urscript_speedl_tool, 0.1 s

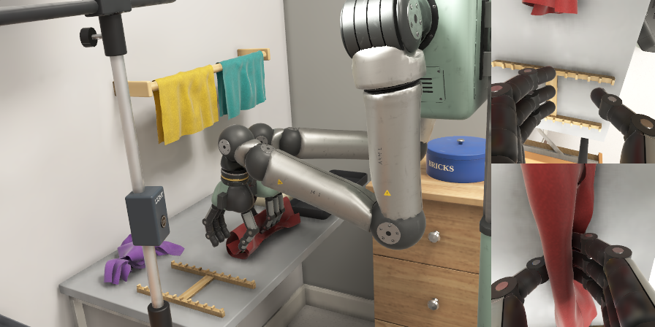R -2 590 1298, -2 100 0, 81 1 -59, 10, tips 0 -27 145, 23 0 146, 0 1 146, -23 0 146. L -82 531 1103, -15 98 9, 83 17 -53, 39, tips 0 29 145, 23 -28 146, 0 -28 146, -23 -28 147. Base. Camera 1393, -3 31 95, 100 9 0

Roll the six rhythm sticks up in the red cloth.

speedl(in_tool([0.000, 0.000, 0.000, 0.00, 0.00, 0.00]), a=5) # right
rq_move(255) # right
set_thumb([0.000, 0.000, 0.000]) # right
set_index([0.000, 0.000, 0.000]) # right
set_middle([0.000, 0.000, 0.000]) # right
set_ring([0.000, 0.000, 0.000]) # right
speedl(in_tool([0.000, 0.000, 0.000, 0.00, 0.00, 0.00]), a=5) # left
rq_move(176) # left
set_thumb([0.000, 0.000, 0.000]) # left
set_index([0.000, 0.000, 0.000]) # left
set_middle([0.000, 0.000, 0.000]) # left
set_ring([0.000, 0.000, 0.000]) # left
set_base([0.000, 0.000, 0.00])
